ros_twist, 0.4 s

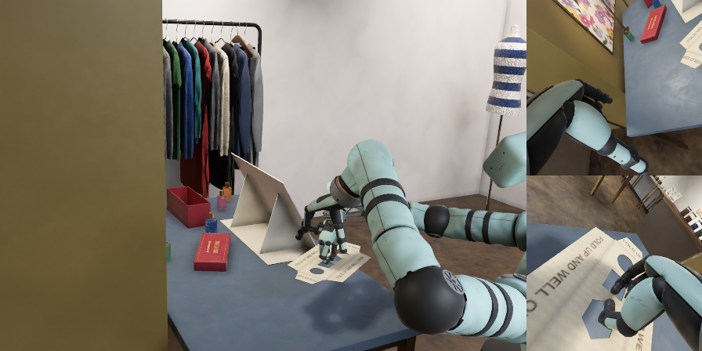R 618 -23 105, -5 -1 -100, 0 100 -1, 4, tips 14 27 91, 15 49 92, 5 38 53. L 483 301 307, 0 0 -100, -100 0 0, 61, tips 13 11 103, 13 -89 104, 5 -37 62. Base. Camera 39 1166 707, 54 -80 -27, -82 -57 3

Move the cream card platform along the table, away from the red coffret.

right_twist: {linear: {x: 0.010, y: 0.059, z: -0.160}, angular: {x: -0.01, y: 0.00, z: 0.14}}
right_gripper: {position: 0.000}
right_thumb: {thumb_x: 0.000, thumb_y: 0.000, thumb_z: 0.000}
right_index: {index_x: 0.000, index_y: 0.000, index_z: 0.000}
right_middle: {middle_x: 0.000, middle_y: 0.000, middle_z: 0.000}
left_twist: {linear: {x: 0.000, y: 0.001, z: 0.000}, angular: {x: 0.00, y: 0.00, z: 0.00}}
left_gripper: {position: 0.061}
left_thumb: {thumb_x: 0.000, thumb_y: 0.000, thumb_z: 0.000}
left_index: {index_x: 0.000, index_y: 0.000, index_z: 0.000}
left_middle: {middle_x: 0.000, middle_y: 0.000, middle_z: 0.000}
cmd_vel: {linear: {x: 0.000, y: 0.000}, angular: {z: 0.000}}
